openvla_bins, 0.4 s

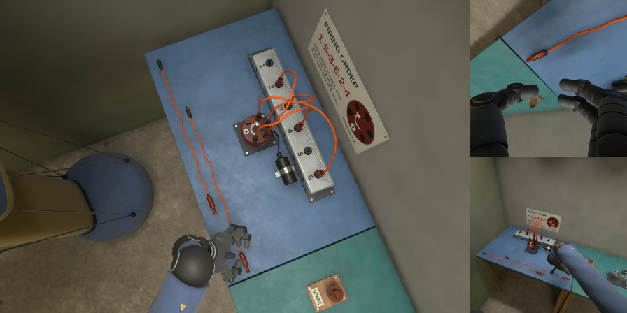R 23 302 954, 52 27 81, 19 -96 20, 32, tips 0 -28 159, 15 27 160, -15 27 160. Base. Camera 1121, 0 -18 -98

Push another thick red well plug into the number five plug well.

129 136 132 139 123 152 54 128 128 128 128 128 128 128 128 128 128 128 128
